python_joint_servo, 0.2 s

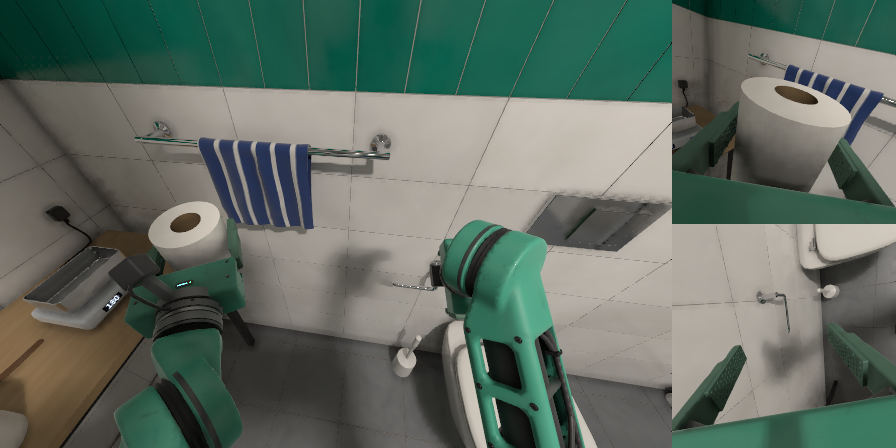R joints -9 -16 95 50 116 126 51, 549 -228 998, 48 -26 -84, -87 1 -50, 104. L joints -19 -42 81 92 110 65 19, 537 219 1141, 93 37 0, 37 -93 0, 91. Torso joints 163. Base. Head 0 42. Camera 284 1 1393, 74 0 -67, 0 -100 0
right.servo_j([-0.163, -0.281, 1.651, 0.875, 2.019, 2.192, 0.888])
right.gripper.move(0.104)
left.servo_j([-0.329, -0.742, 1.415, 1.612, 1.923, 1.126, 0.331])
left.gripper.move(0.091)
torso.move(0.163)
base.move(0.000, 0.000, 0.000)
head.move(0.001, 0.735)

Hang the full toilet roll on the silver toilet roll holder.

right.servo_j([-0.158, -0.283, 1.651, 0.879, 2.025, 2.189, 0.886])
left.servo_j([-0.335, -0.736, 1.415, 1.606, 1.913, 1.132, 0.335])
left.gripper.move(0.087)
base.move(0.000, 0.009, 0.063)
head.move(0.003, 0.735)
